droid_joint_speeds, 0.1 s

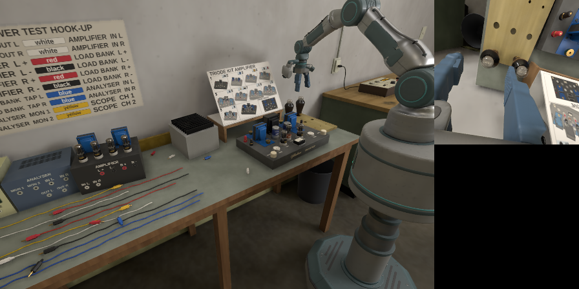R joints 30 49 71 0 59 -13, 620 -344 192, 1 0 -100, 30 95 0, 75. Torso joints 253. Base. Camera 31 987 589, 62 -61 -49, -73 -69 -7

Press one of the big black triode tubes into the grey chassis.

[0.04, 0.22, -0.19, -0.02, -0.01, 0.05, 0.17, 0.000, 0.000, 0.000, 0.00]
